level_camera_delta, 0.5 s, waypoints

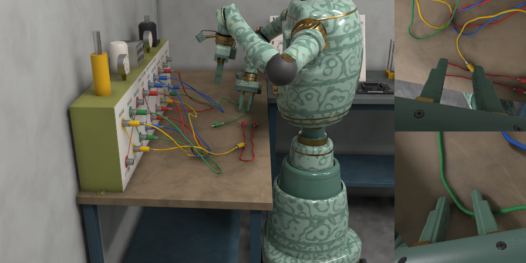R 188 745 2028, -21 90 -37, -86 1 51, 30. L 57 474 1593, -18 98 2, 12 0 99, 34. Base. Camera 1586, -1 39 92, 100 3 0

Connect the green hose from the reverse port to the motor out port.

R505438508517500490500 L500500500 B500500500
